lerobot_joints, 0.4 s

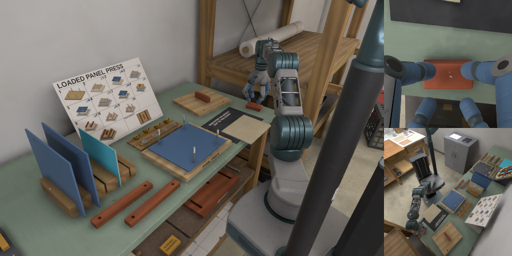R joints 46 -7 45 56 0 80 -13, 563 -430 59, 0 0 -100, 90 -43 0, 51, tips 0 -34 158, 35 0 157, 0 36 157, -36 0 157. Torso joints 545. Base. Camera -192 619 666, 65 -54 -54, -63 -78 2
{"j1.pos": 46.1, "j2.pos": -7.3, "j3.pos": 44.5, "j4.pos": 56.1, "j5.pos": -0.4, "j6.pos": 79.5, "j7.pos": -12.8, "grip.pos": 32, "thumb_x.pos": 0.0, "thumb_y.pos": -33.9, "thumb_z.pos": 157.5, "index_x.pos": 35.4, "index_y.pos": 0.0, "index_z.pos": 157.5, "middle_x.pos": 0.0, "middle_y.pos": 36.4, "middle_z.pos": 157.2, "ring_x.pos": -35.8, "ring_y.pos": 0.0, "ring_z.pos": 157.5, "t1.pos": 544.9, "forward.pos": 0.0, "left.pos": 0.0, "turn_left.pos": 0.0}

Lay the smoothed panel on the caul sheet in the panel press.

{"j1.pos": 46.0, "j2.pos": -7.1, "j3.pos": 44.6, "j4.pos": 55.4, "j5.pos": -0.5, "j6.pos": 80.2, "j7.pos": -12.8, "grip.pos": 21, "thumb_x.pos": 0.0, "thumb_y.pos": -25.3, "thumb_z.pos": 157.5, "index_x.pos": 25.3, "index_y.pos": 0.0, "index_z.pos": 157.4, "middle_x.pos": 0.0, "middle_y.pos": 26.0, "middle_z.pos": 157.2, "ring_x.pos": -25.3, "ring_y.pos": 0.0, "ring_z.pos": 157.5, "t1.pos": 544.8, "forward.pos": 0.0, "left.pos": 0.0, "turn_left.pos": 0.0}
